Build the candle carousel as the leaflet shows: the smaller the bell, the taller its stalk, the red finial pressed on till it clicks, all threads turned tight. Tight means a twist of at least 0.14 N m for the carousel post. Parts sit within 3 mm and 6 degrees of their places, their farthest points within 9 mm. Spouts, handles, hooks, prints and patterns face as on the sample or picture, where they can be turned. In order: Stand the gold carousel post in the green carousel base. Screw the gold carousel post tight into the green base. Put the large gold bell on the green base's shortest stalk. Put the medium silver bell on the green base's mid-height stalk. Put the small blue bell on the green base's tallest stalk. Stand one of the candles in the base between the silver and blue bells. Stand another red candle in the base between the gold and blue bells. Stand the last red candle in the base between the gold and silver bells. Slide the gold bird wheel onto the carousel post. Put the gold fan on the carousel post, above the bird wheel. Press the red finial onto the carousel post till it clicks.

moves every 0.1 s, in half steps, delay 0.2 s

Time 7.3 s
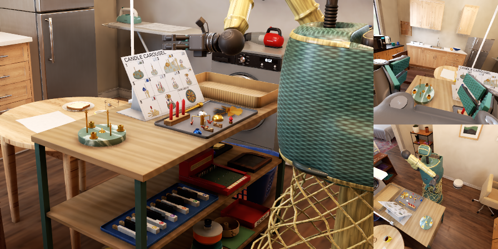C519 R489577680414511551552514584112e573493737

hold
B500500502
B500500507
B500500514
B500500521
R501500498 B500500527
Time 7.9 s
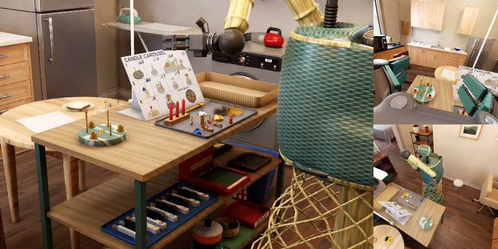C519 R489577678413511549550514585112e571493736

B500500533
R501500498 B500500540
B500500547
R499500498 B500500552
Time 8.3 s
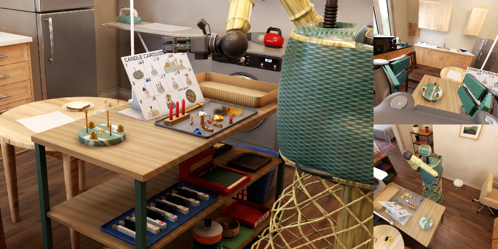C519 R488577663409511540541514590112e565493729

B500500557
B500500563
R501500498 B500500567
B500500570
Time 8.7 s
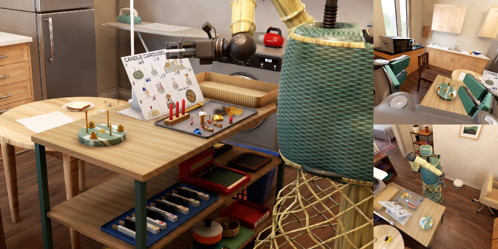C519 R491577638404511524525514596112e555493716

B500500574
B500500578
B500500580
B500500582
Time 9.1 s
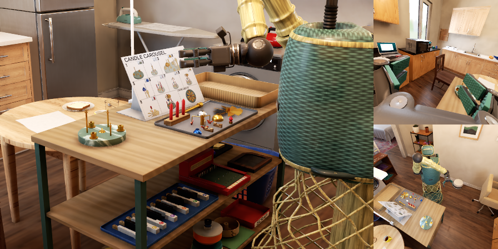C519 R501577607401511502503514599112e546493697

B500500582
B500500585
B500500585
R502500499 B500500584
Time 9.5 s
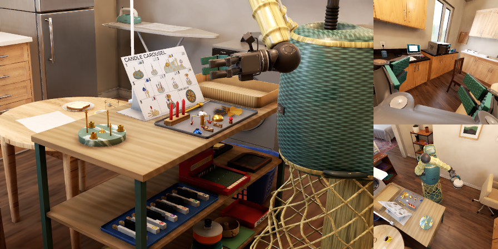C519 R521577576403511477479514597112e541493675

B500500582
B500500581
B500500579
B500500576
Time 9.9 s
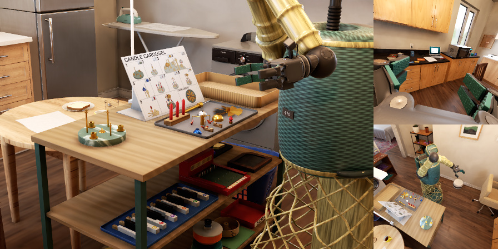C519 R548577550412511453455514588112e543493651

B500500573
B500500571
B500500566
R498500501 B500500562
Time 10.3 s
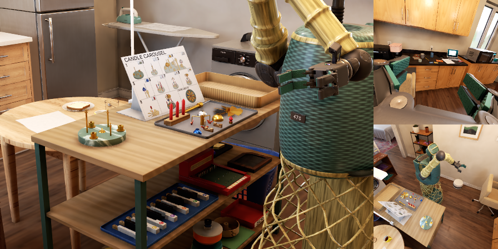C519 R576577534425511435436514576112e549493631

B500500556
B500500551
B500500545
B500500539
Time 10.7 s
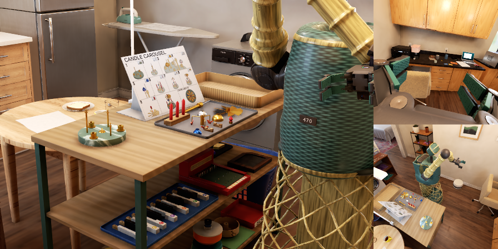C519 R600577526438511423424514563112e556493617

B500500533
B500500527
B500500520
R498498499 B500500513
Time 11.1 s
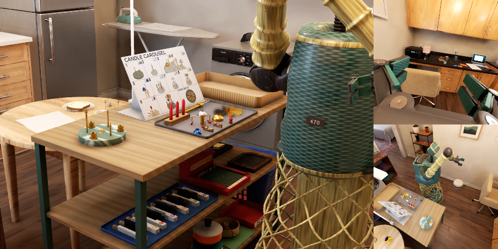C519 R615577523446511417418514555112e562493609

R496498501 B500500506
R498500501 B503500501
B512500500
B522500500
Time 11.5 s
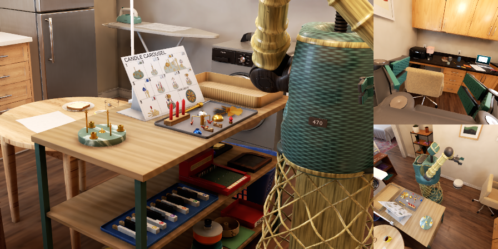C519 R618576523448511415416514553112e563493607

B532500499
B541500499
B549500499
B556500500
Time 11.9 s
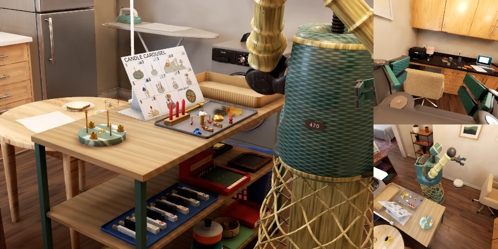C519 R612577511448511415416514553112e556493595

B561500500
B564500499
B567500499
B567500500
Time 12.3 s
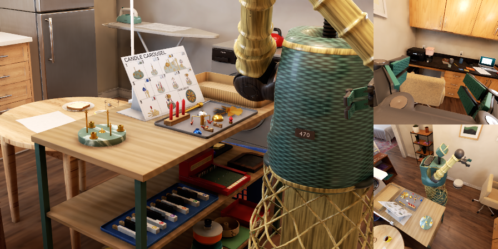C519 R598577488448511415416514553112e542493573

B565500500
B562500499
B557500499
B551500500
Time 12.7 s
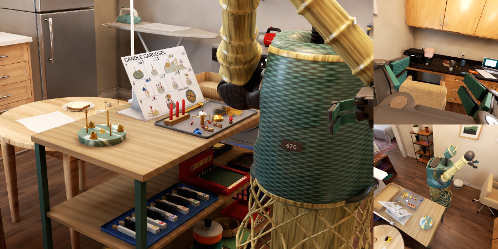C519 R583577464448511415417514553112e528493549

B543500500
B533500500
B523500500
B513500500
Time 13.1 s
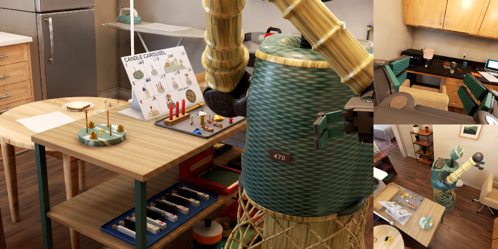C519 R573577447448511415417514553112e518493532

B505500499
B501500495
B499500490
B499500484
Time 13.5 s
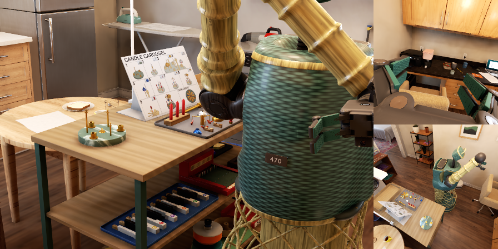C519 R571577445447511416417514554112e516493530

B500500478
R498500499 B500500472
B499500467
B499500462
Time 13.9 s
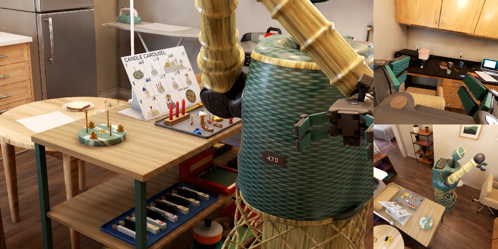C519 R561577446442511419420514559112e512493535

B500500457
R499500502 B500500452
B500500448
R499498502 B500500444
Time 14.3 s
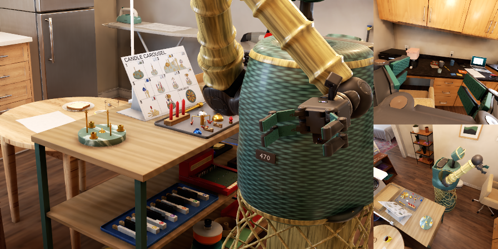C519 R543577451432511427429514569112e506493545

B500500439
B500500434
B500500432
B500500429
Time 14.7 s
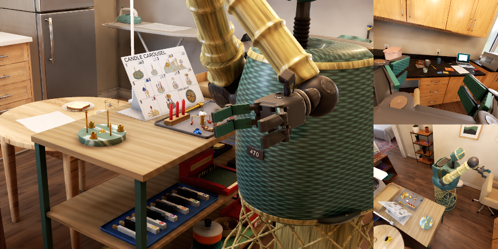C519 R518577461420511441443514581112e499493561

R500500500 B500500425
B500500423
B500500420
B500500417
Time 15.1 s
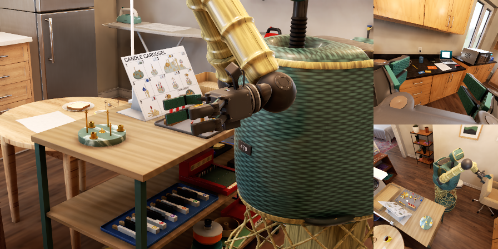C519 R491577480409511460462514591112e494493581

B500500417
B500500417
B500500415
B500500415
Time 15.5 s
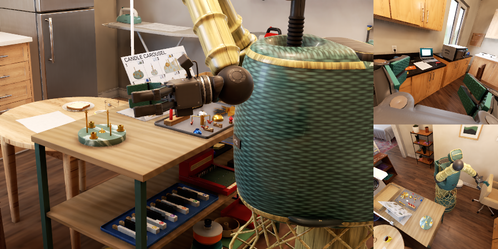C519 R467577508402511485486514598112e495493605

B500500414
B500500415
B500500416
B500500417
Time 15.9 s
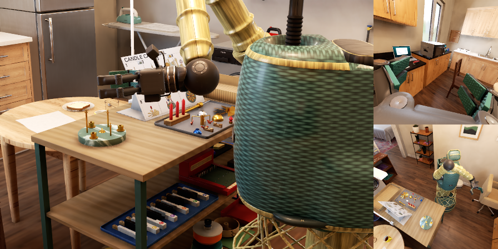C519 R450577542401511510512514598112e503493628

B500500418
B500500422
B500500423
B500500426
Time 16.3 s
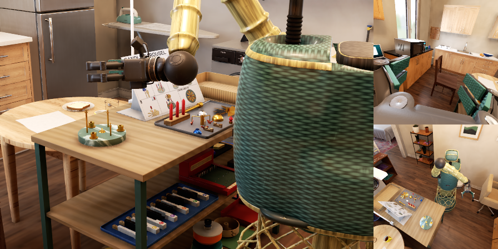C519 R442577577407511535536514592112e515493648

B500500429
B500500433
B500500437
B500500439
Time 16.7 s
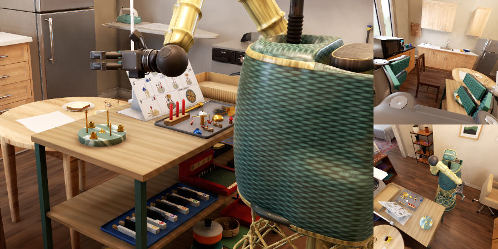C519 R443577609417511554555514582112e529493662

B500500444
R501500498 B500500449
B500500453
B500500458
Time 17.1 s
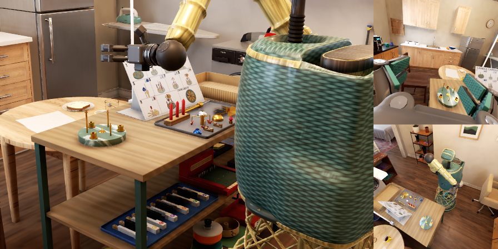C519 R449577634427511568568514571112e543493671

B500500463
B500500468
B500500474
R499500498 B500500480
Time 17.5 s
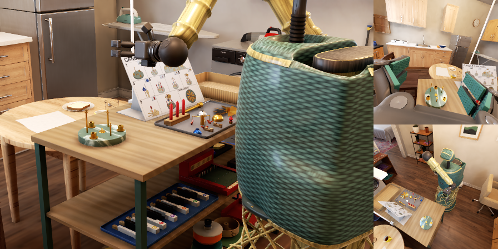C519 R455577649436511576576514563112e553493676

B500500485
R499500498 B500500491
B500500496
hold
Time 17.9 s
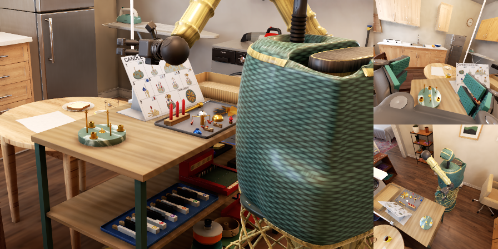C519 R458577655439511579579514559112e556493677

hold
R501500504500500500460
R503502511499498498460
R509508527498496491460
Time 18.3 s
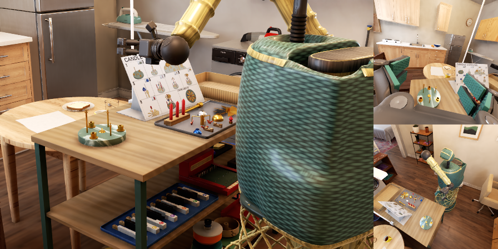C519 R458577656439511579579514559112e557493677

R516512548495494486460
R525516571494492484460
R530522589493492480469
R531526595492490477500
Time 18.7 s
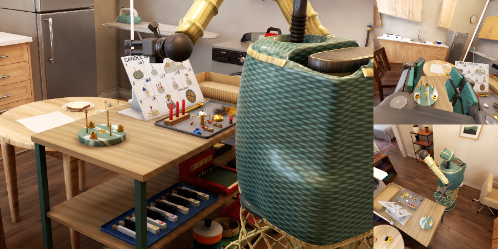C519 R461579666437519576578509562049e564493689

R533526596490486477500e591518594
R532526597489486479500
R534526598489484479500
R532528597491484481500
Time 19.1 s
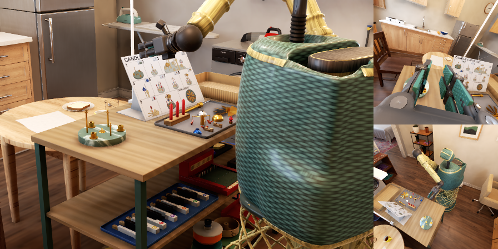C519 R468585687435534568573500569030e584497709

R533526596490482483500
R533526596490482483500
R533526596490480485500
R531526595489480487500
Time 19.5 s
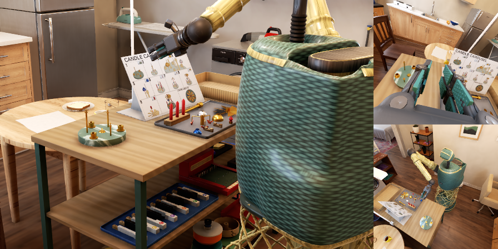C519 R475591708433548556562496578030e607506727

R531526595489478489500
R532526597490476489500e599542532
R533524596490476489500e588534521
R531524595490476491500e577530514
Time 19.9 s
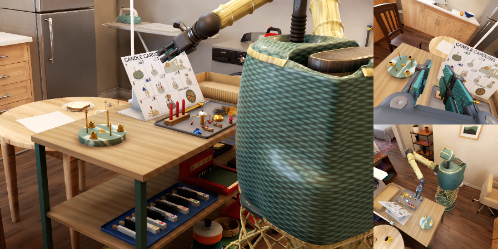C519 R482597730430558541548497588030e630517738

R529528593492476492500
R526528581493476494500e538506496
R521524568495480495500e522498494
R519524563497480497500e525528515
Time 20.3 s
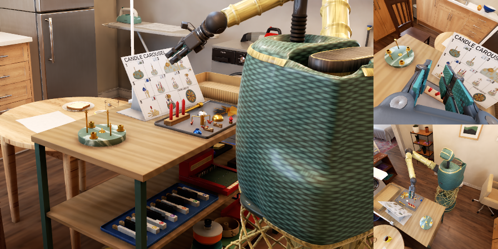C519 R489603750428565523531501595030e643522739

R519530561497480497500e540580546
R522538564495480495500
R524540566495478495500
R520540565497474497500
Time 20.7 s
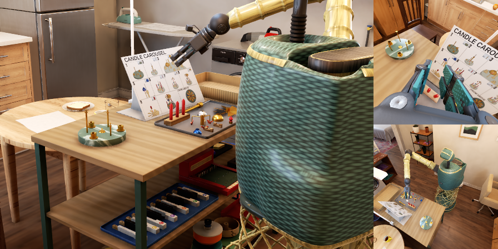C519 R494610764427568510517504598030e650536747

R521544568496472499500e527608540
R526546573496470499500e516598533
R526548575498468499500e507592529
R525550577500466500500e495584526
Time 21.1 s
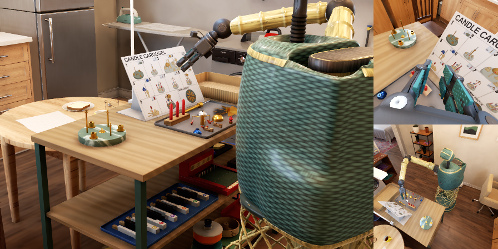C519 R499619779429570492497507600030e656560756

R524552581500464500500e481576524
R523552576499464502500e467562522
R522554566501464502500e461558521
R516550548504464501500e458550518
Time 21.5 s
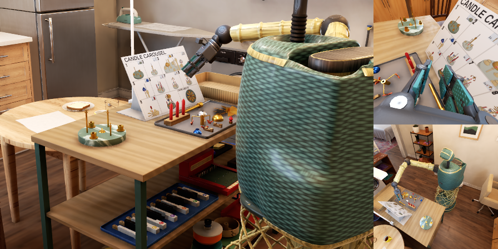C519 R505631797433569473471509595030e652576762

R510550532504464501500e450538516
R504550516506462502500
R501550504506462502500
R499546498506464502500
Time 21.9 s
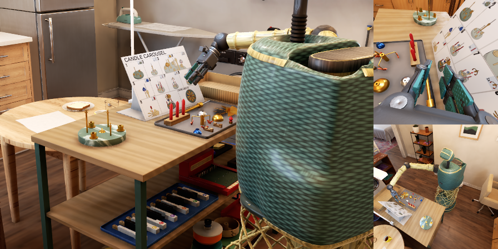C519 R508642805442569457445506583030e642586765

R499544496508466502500
R501538498508472502500
R501530498506476502500
R501520498504484501500
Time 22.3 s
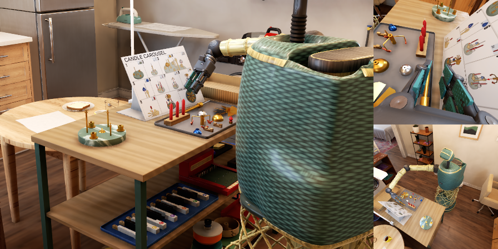C519 R508652805453570446426501567030e633591767

R499510498502492501500
hold
hold
R501504498500500500492
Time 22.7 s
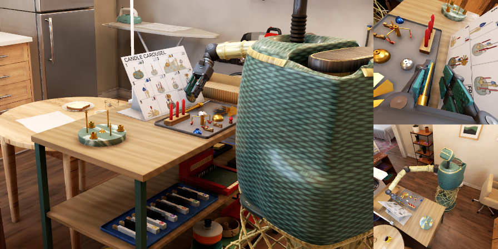C519 R508655804457571444420500560030e629593767

R503512497
R507522496
R510530494
R510534494
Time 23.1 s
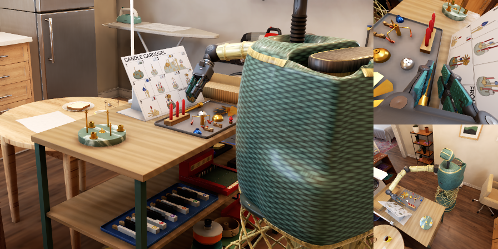C519 R509658804457571444420500560022e630594767

R505532495
R502526499
R501522498
R499516498
